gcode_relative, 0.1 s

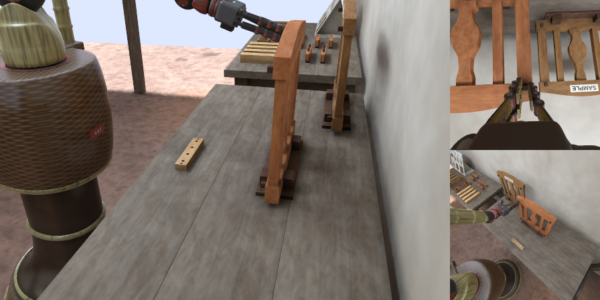R 652 274 319, 92 15 -35, -16 99 0, 12. Base. Camera 942 -796 553, -35 81 -47, 92 39 -2

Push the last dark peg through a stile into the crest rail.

G91 G1 X-1.5 Y-0.7 Z0.3 A-0.1 B-0.3 C0.0 S26.7
